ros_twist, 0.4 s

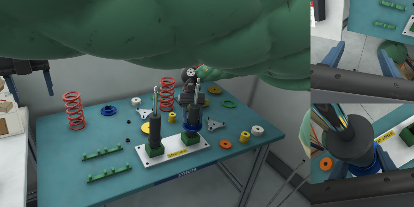R 561 192 130, -68 18 -71, 26 97 0, 56. L 464 745 420, 0 0 -100, 10 -100 0, 72. Camera -136 605 744, 79 -27 -55, -31 -95 2

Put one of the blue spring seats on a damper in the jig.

right_twist: {linear: {x: 0.000, y: 0.002, z: -0.011}, angular: {x: 0.00, y: 0.01, z: 0.00}}
right_gripper: {position: 0.046}
left_twist: {linear: {x: -0.001, y: 0.000, z: 0.001}, angular: {x: 0.00, y: 0.00, z: 0.00}}
left_gripper: {position: 0.072}
